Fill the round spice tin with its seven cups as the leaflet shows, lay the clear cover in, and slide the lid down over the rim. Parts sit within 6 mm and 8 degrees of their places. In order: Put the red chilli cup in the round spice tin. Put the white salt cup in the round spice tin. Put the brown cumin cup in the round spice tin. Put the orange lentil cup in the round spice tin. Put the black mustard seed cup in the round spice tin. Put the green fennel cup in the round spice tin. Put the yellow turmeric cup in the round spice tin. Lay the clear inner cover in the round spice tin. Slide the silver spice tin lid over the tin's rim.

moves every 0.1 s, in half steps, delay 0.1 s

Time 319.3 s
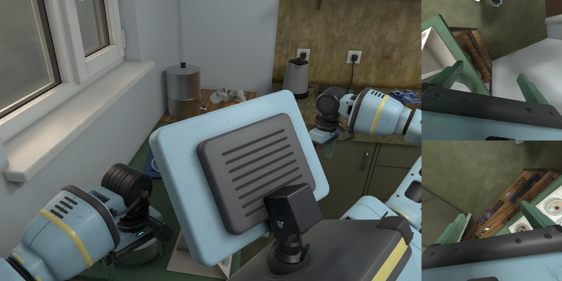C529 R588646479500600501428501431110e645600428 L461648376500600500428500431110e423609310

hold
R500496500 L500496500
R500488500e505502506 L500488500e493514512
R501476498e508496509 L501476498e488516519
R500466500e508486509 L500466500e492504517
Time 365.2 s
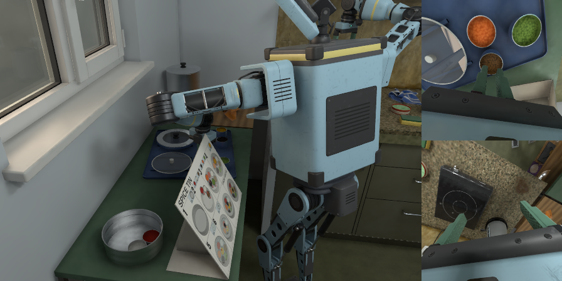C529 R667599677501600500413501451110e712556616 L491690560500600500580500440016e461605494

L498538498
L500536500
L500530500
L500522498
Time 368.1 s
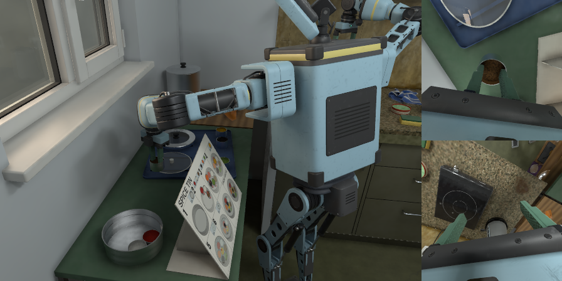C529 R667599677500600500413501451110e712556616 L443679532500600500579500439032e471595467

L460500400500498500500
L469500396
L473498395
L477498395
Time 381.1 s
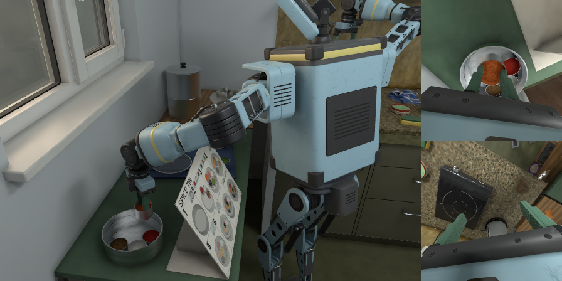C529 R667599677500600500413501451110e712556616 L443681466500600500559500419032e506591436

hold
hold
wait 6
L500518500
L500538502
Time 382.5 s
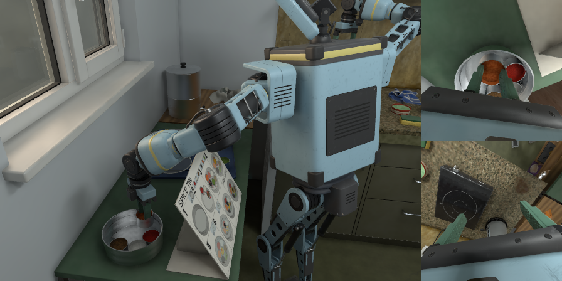C529 R667599677501600500413501451110e712556616 L443691466500600500559500419032e503594437

L506536501
L504532501
L502524500
L502518498
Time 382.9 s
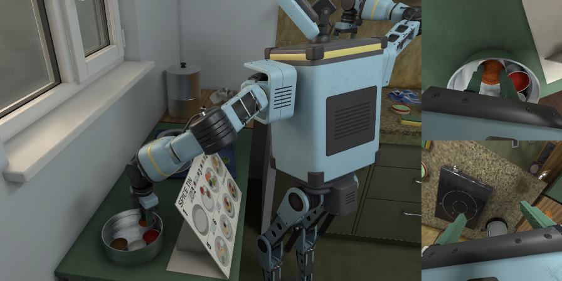C529 R667599677501600500413501451110e712556616 L444698466500600500559500419032e501597439

L502510500
hold
hold
hold
hold
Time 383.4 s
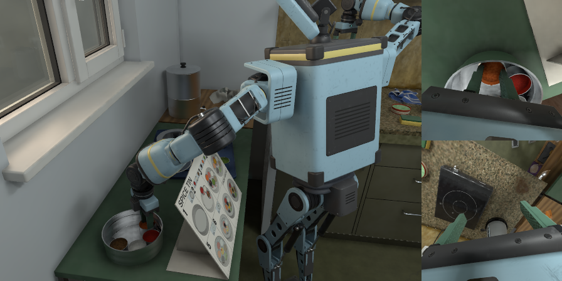C529 R667599677501600500413501451110e712556616 L445700466500600500559500419032e500597439

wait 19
L500498500500500500491
hold
L500496500
L500492500
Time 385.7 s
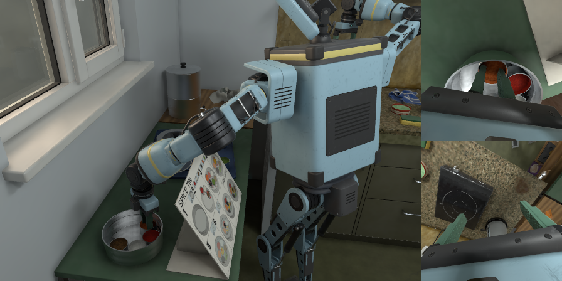C529 R667599677501600500413501451110e712556616 L445700466500600500559500419023e500597439

L500472502e515494493
L500450508e520486489
L505444534e513480493
L511450567e498480500
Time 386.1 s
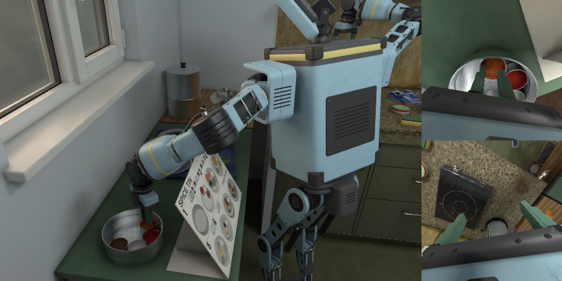C529 R667599677501600500413501451110e712556616 L445694467500600500559500419023e502596438

L516470591500500500500e480490511
L519490604e462500523
L520500610e453506529
L522502610e449510536
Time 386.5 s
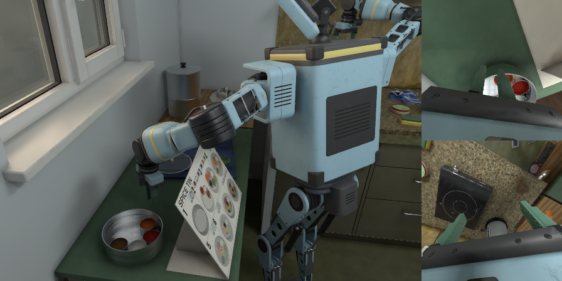C529 R667599677501600501413501451110e712556616 L448687485500600500559500419023e498593440

L528500607e449512538
L534500605e448512542
L537500604e445510549
L543502601e445510555
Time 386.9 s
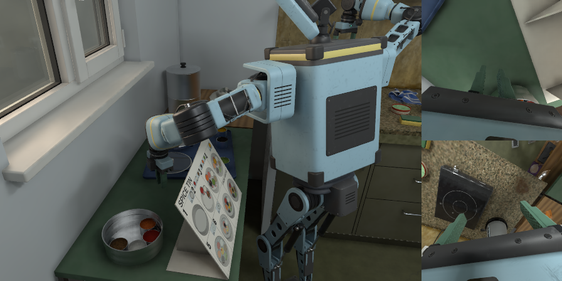C529 R667599677500600501413501451110e712556615 L454687509500600500559500419023e487596448

L545500601500500500500e445510559
L547500600
L549500600
L550500597
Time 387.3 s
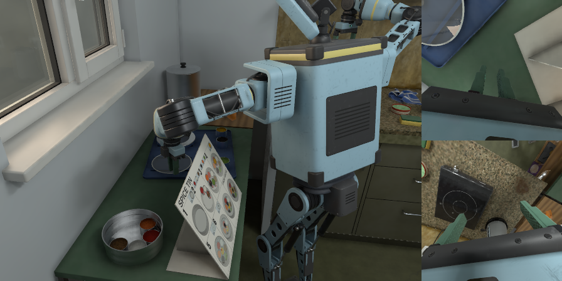C529 R667599677501600500413501451110e712556616 L463687531500600500559500419023e475598462

L552500597
L554500597
L554500597
L556500594e472508613
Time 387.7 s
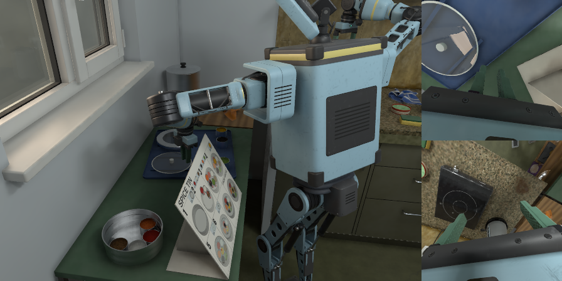C529 R667599677501600501413501451110e712556616 L475687552500600500559500419023e464600482

L556500594e478504615
L556498596
L558500594
L558500594
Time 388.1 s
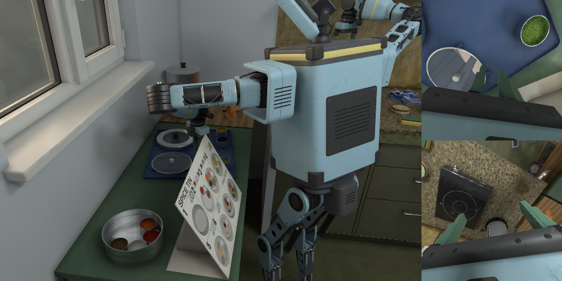C529 R667599677501600500413501451110e712556616 L487687573500600500559500419023e459601508

L556500594
L558500594500500500500e523506612
L558500596e530504608
L556500594e537508600
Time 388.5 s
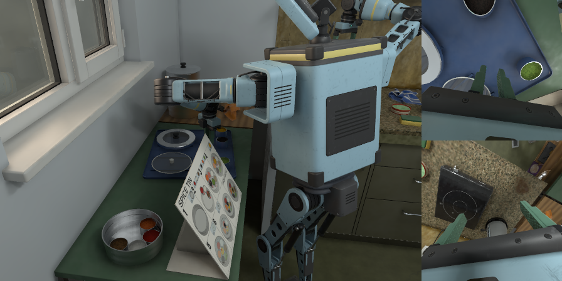C529 R667599677501600501413501451110e712556616 L500687593500600500559500419023e461604532

L552500585e540510587
L545502576
L536508560
L526514543
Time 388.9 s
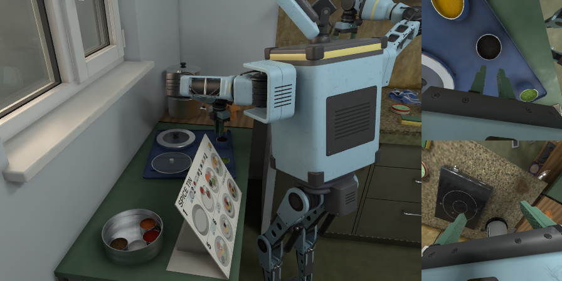C529 R667599677501600501413501451110e712556616 L511687612500600500559500419023e470605552

L513510524
hold
L500500500
hold
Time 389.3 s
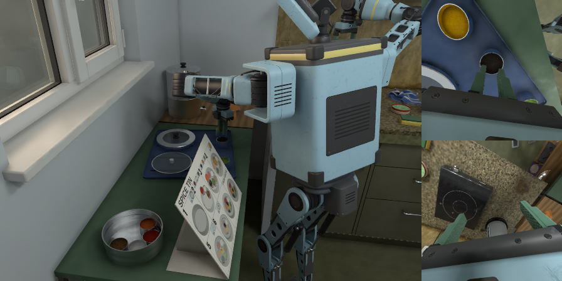C529 R667599677501600500413501451110e712556616 L515689618500600500559500419023e474607558

L500502500500500500492
L500518500
L500534500
L500538498
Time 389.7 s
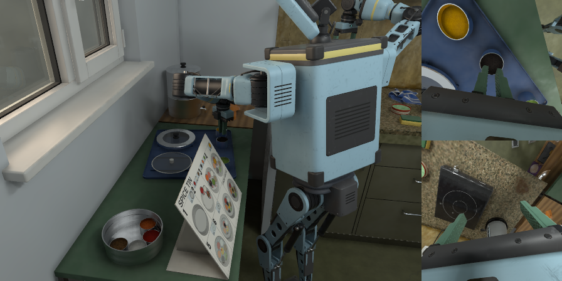C529 R667599677500600500413501451110e712556616 L515691618500600500559500419015e474608558

L500534500
L498528500
L498522498
L500512500
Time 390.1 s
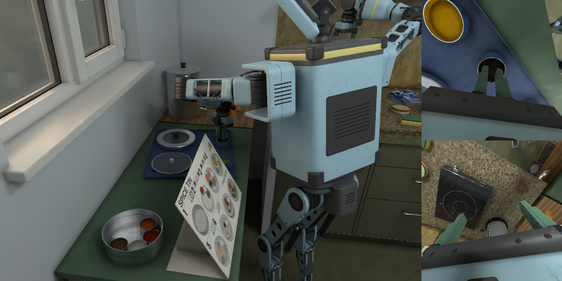C529 R667599677501600500413501451110e712556616 L515698618500600500559500419015e475612559

hold
hold
hold
L500500498500502500526
hold
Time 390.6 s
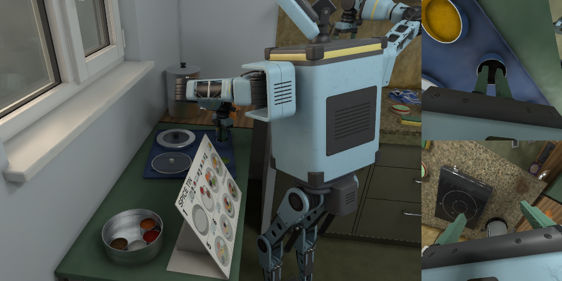C529 R667599677501600500413501451110e712556616 L515700618500600500559500419015e476613559

L500500500500502500500
hold
L500500500500502500500
L500494500
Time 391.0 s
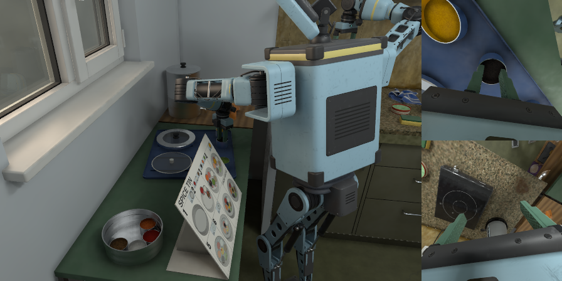C529 R667599677501600500413501451110e712556616 L515700618500600500558500418031e475613559

L500472500
L498446498
L491424488
L480414474e468446466
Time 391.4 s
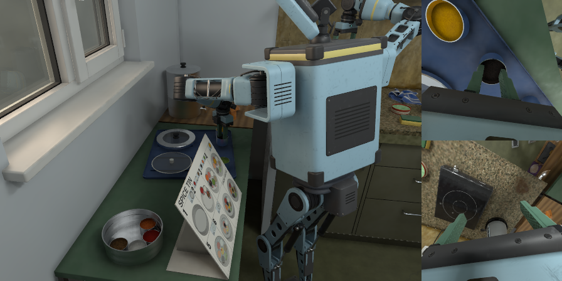C529 R667599677501600500413501451110e712556616 L514694618500600500557500418032e474610558

L460430449e458452442
L443458429500500500500e453468418
L432482417e456482403
L430494413e463490398
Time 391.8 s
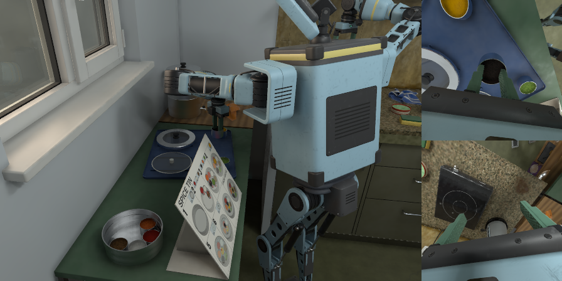C529 R667599677500600500413501451110e712556616 L506680608500600500557501418032e466601545

L432498413e470492394
L432502413e479494394
L432500415
L433500412
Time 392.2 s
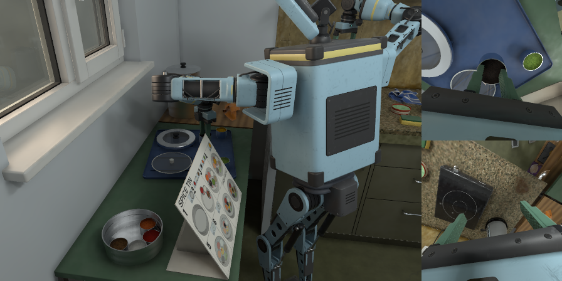C529 R667599677500600500413501451110e712556616 L491679589500600501557501418032e459599522

L433500412
L435500410
L437500409500498500500
L441500409
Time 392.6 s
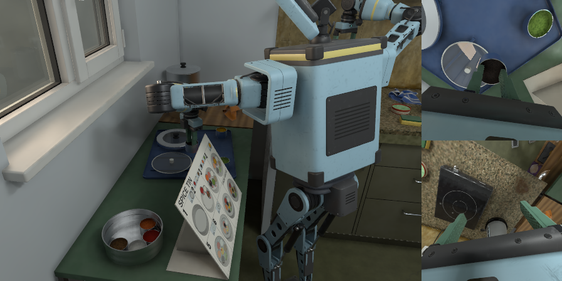C529 R667599677500600500413501451110e712556616 L477679570500600501557501418032e460599498

L440500407
L442500406
L446500405
L448500403e545500416
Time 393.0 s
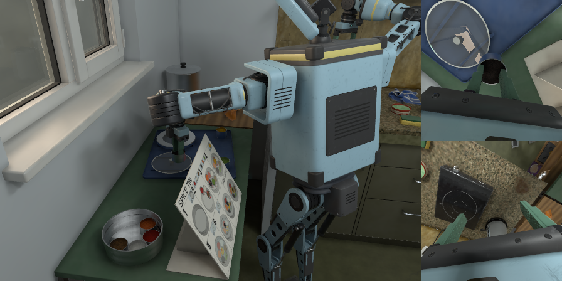C529 R667599677500600500413501451110e712556616 L464679549500600501558501418032e467598475

L450500403e550502421
L452500402500498500500e550502431
L453500400e552502437
L455500399
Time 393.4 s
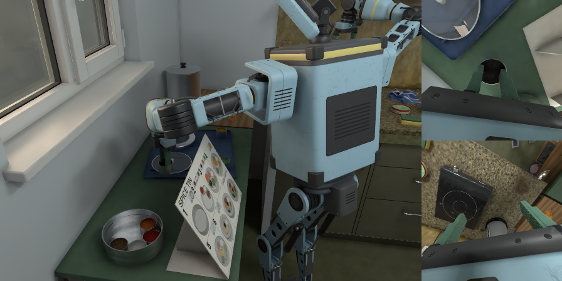C529 R667599677500600500413501451110e712556616 L453679528500600501558501419032e477598458

L459500398
L461500398
L461498398e543500464
L461500396e540504469
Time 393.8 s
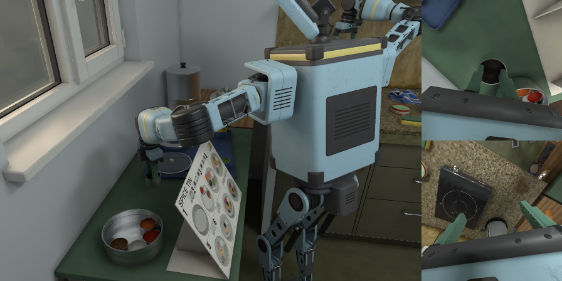C529 R667599677500600500413501451110e712556616 L443679506500600501558501419032e488597447

L461500396e532502477
L461500400e525500482
L465500405e518502488
L469502417e512502491
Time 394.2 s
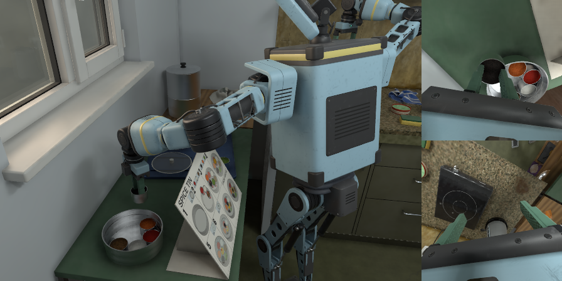C529 R667599677500600500413501451110e712556616 L435679483500600501558500419032e496598442

L475506434e505504497
L481510453
L490508474
L496502493
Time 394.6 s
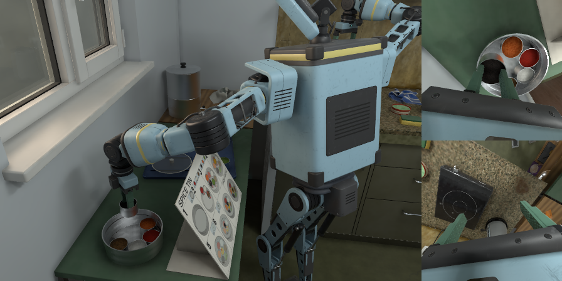C529 R667599677501600500413501451110e712556616 L429681468500600500558500419032e497598441

hold
hold
hold
hold
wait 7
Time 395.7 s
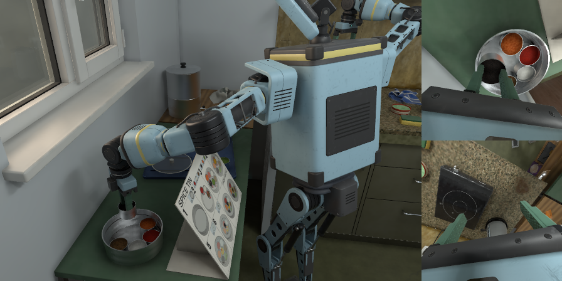C529 R667599677501600500413501451110e712556616 L429681467500600500558500419032e497598441

L500522500
L500546498
L498556500
L500554502500498500500e486520511
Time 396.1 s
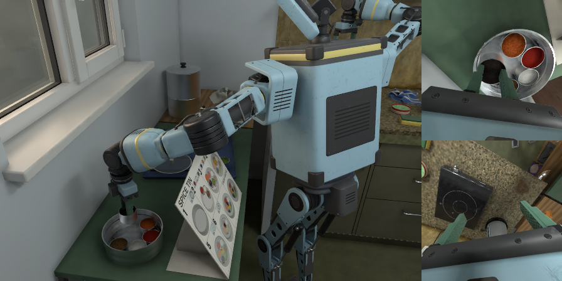C529 R667599677501600500413501451110e712556616 L429687467500600500558500419032e496599442

L503548503
L503542505
L503534505
L500524502
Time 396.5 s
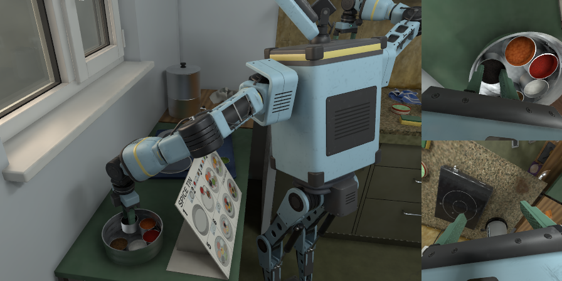C529 R667599677501600500413501451110e712556616 L429698468500600500559500419032e492603445

L500512500
L502504500
L502502500
hold
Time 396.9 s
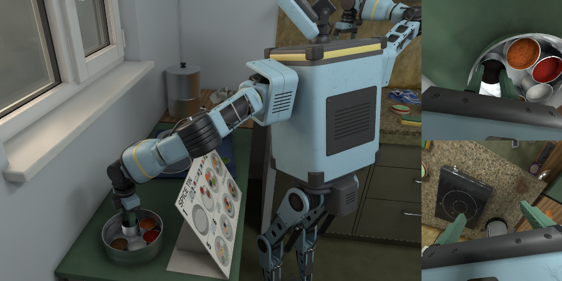C529 R667599677500600500413501451110e712556616 L429700468500600500559500419032e491603446

hold
L500500500500500500492
hold
L500498500
L500492500
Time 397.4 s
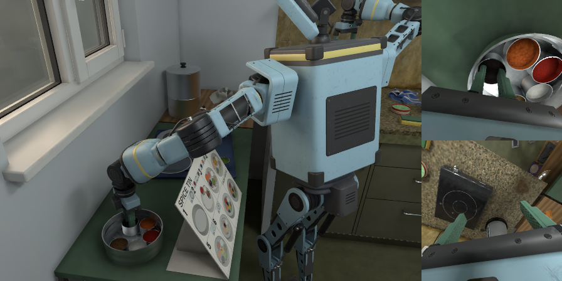C529 R667599677501600500413501451110e712556616 L429700468500600500559500419024e491603446

L500470502
L502450508e517490486
L508446535
L513452569
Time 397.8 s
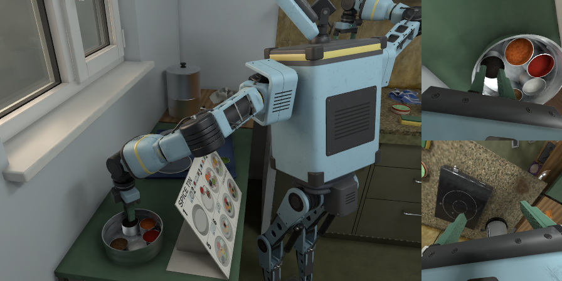C529 R667599677501600500413501451110e712556616 L430692470499600500559500419024e493602444

L518472592
L519492606e468500523
L520500610e462506531
L522500608e459502536
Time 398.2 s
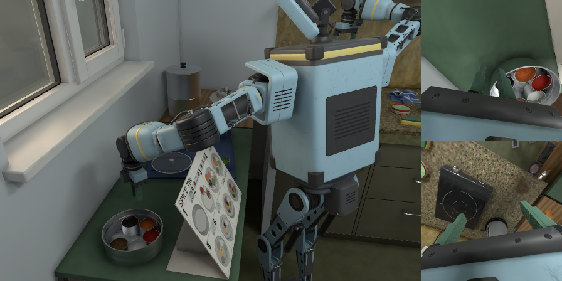C529 R667599677501600501413501451110e712556616 L434687490499600500559500419024e490599446

L525502605e458502540
L526498607
L532500608
L537500604
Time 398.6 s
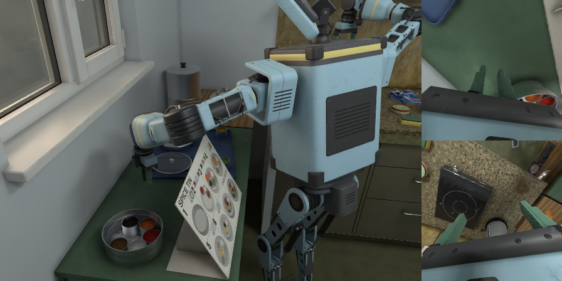C529 R667599677501600500413501451110e712556616 L439687514500600500559500419024e481600454

L546500598
L556498594
L567500588
L575500580
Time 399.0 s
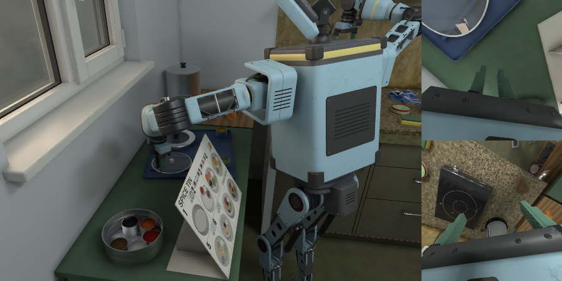C529 R667599677501600500413501451110e712556616 L450687535499600500559500419024e472599466

L581500572
L588500566
L595498557
L599498548e477498564
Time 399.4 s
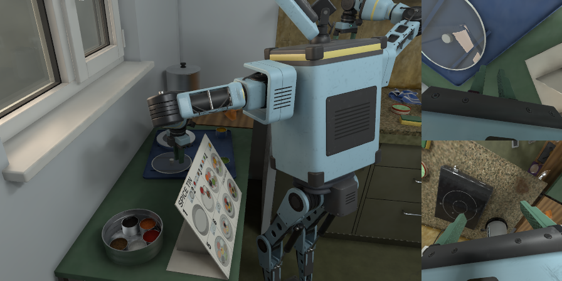C529 R667599677501600500413501451110e712556616 L469687551500600500559501419024e465599478

L602500543
L599500542
L602502537
L602498537e489510599
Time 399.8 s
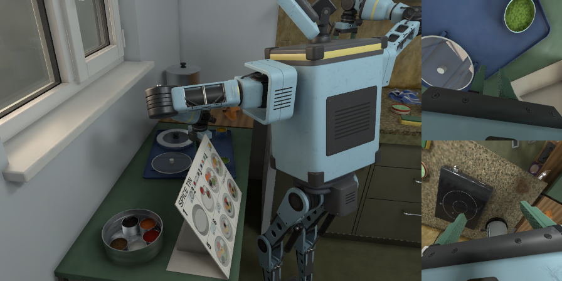C529 R667599677501600500413501451110e712556616 L491687560500600500559500419024e460599494

L596500536e494508604
L583502531
L565508525
L547514518
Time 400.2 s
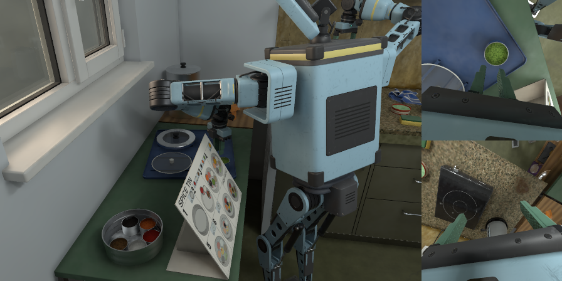C529 R667599677501600500413501451110e712556616 L510688567500600500559500419024e459602515

L525510509
L509504502
hold
hold
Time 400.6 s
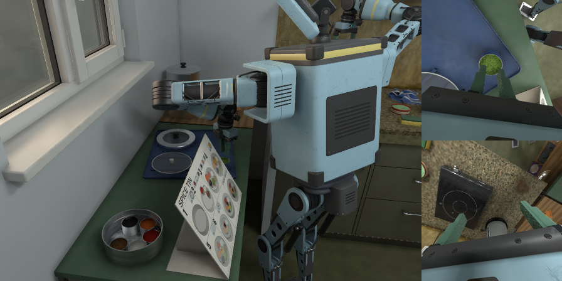C529 R667599677501600500413501451110e712556616 L515689569500600501559500419024e460605523

L494518499498500500492
L491534498
L493538497
L496534501
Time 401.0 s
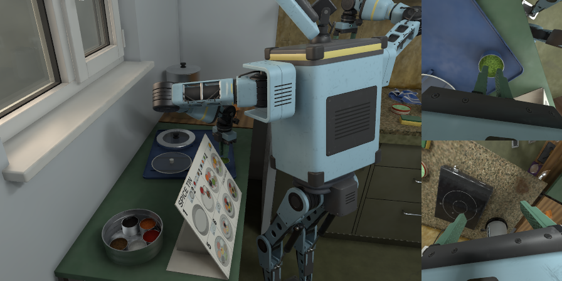C529 R667599677501600500413501451110e712556616 L514694569500600500559500419016e460606523

L500530500
L500522500
L500512500
hold
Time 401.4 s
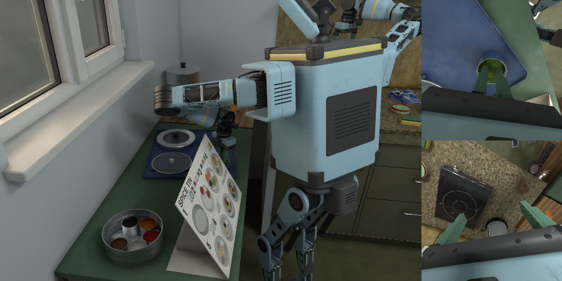C529 R667599677501600500413501451110e712556616 L514700569500600500559500419016e461610524

hold
hold
L500500500500502500526e499494504
hold
L500500500500502500500
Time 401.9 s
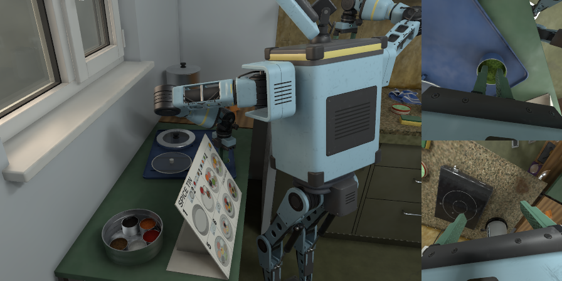C529 R667599677501600500413501451110e712556616 L514700569500600500559500419024e461610525

L500500500500502500500
L500498500500502500500
L500494500500502500500
L500474500
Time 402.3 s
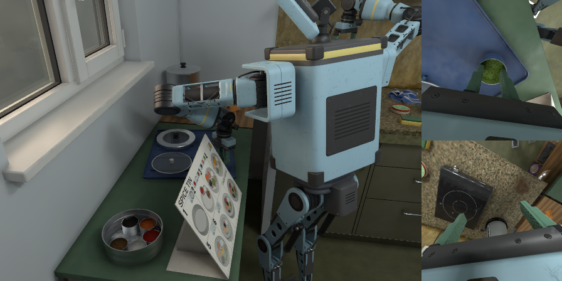C529 R667599677501600500413501451110e712556616 L514700568500600500557500418033e461609525

L498448500
L485424499
L469414497
L439430493e489454424
